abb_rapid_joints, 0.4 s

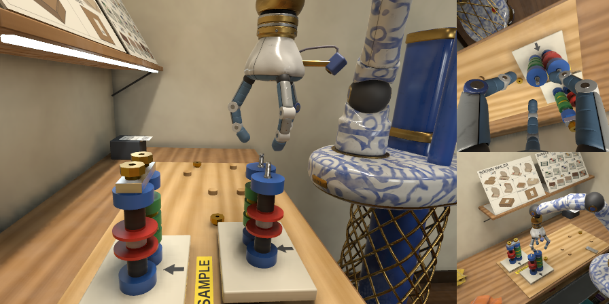R joints -55 30 -40 90 21 67 -12, 497 217 219, 1 0 -100, 92 38 1, 61, tips 0 -39 146, 34 19 146, -33 19 146. Torso joints 525. Base. Camera 713 600 300, -35 -91 -25, -94 35 4
MoveAbsJ [-54.9,30.3,-40.1,89.6,20.7,67.2,-11.7], vmax, fine, tool0;
g_MoveTo 61.5;
Set_thumb [0.0,-39.0,146.0];
Set_index [33.6,19.4,146.4];
Set_middle [-33.2,19.1,146.3];
Set_torso [524.9];
Set_base [0.0,0.0,0.0];

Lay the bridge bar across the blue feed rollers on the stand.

MoveAbsJ [-52.2,19.9,-40.2,108.8,15.1,56.7,-30.5], vmax, fine, tool0;
g_MoveTo 61.9;
Set_thumb [0.0,-39.1,146.0];
Set_index [34.1,19.9,146.4];
Set_middle [-33.1,19.1,146.2];
Set_base [0.0,0.2,0.0];
